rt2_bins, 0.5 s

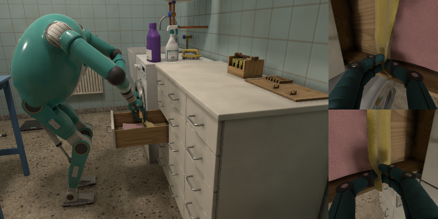R 474 -100 555, 45 1 -89, 89 1 45, 0, tips 0 -18 145, 12 -1 145, -12 -1 144. L 471 92 557, 44 1 -90, -90 0 -44, 0, tips 0 11 147, 12 -5 147, -12 -6 147. Base. Camera 299 -1531 1133, 20 92 -34, 98 -21 -1

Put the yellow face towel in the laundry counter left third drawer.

0 109 128 108 128 134 128 255 128 128 128 128 128 128 128 128 128 108 127 108 128 135 128 255 128 128 128 128 128 128 128 128 128 128 128 128
